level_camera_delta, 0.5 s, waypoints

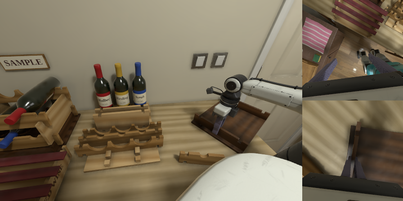R 323 481 441, 0 100 0, 78 0 63, 12. L -390 151 -110, 0 100 0, 73 0 68, 128. Base. Head -43 34. Camera 510, 0 56 83, 100 0 0

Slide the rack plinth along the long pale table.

R371499526501539500488 L500500500 B500500500
